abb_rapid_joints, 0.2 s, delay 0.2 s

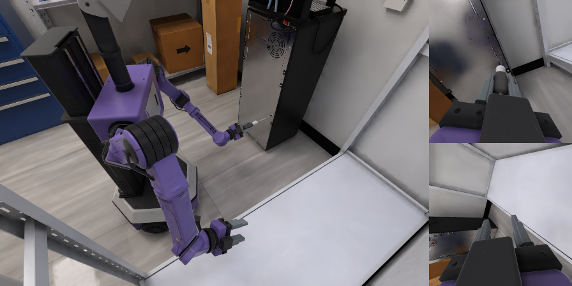R joints 145 25 -45 123 -100 76 57, 440 -444 582, 81 31 -50, -21 -64 -74, 47. L joints 23 24 117 72 -88 88 -124, 597 241 394, 89 46 0, 38 -73 -56, 29. Torso joints 386. Base. Camera 354 -671 1312, 2 65 -76, 100 -6 -3
T_ROB_R: MoveAbsJ [145.1,25.0,-44.7,123.3,-99.8,75.8,56.9], vmax, fine, tool0;
T_ROB_R: g_MoveTo 47.0;
T_ROB_L: MoveAbsJ [23.4,24.3,116.9,71.6,-88.1,87.8,-124.4], vmax, fine, tool0;
T_ROB_L: g_MoveTo 29.3;
Set_torso [386.4];
Set_base [0.0,0.0,0.0];

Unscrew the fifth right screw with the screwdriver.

T_ROB_R: MoveAbsJ [145.1,24.9,-44.7,123.3,-99.8,75.7,57.0], vmax, fine, tool0;
T_ROB_L: MoveAbsJ [23.8,24.4,116.9,71.3,-87.3,87.2,-90.9], vmax, fine, tool0;
T_ROB_L: g_MoveTo 19.7;
Set_base [0.0,0.1,0.0];
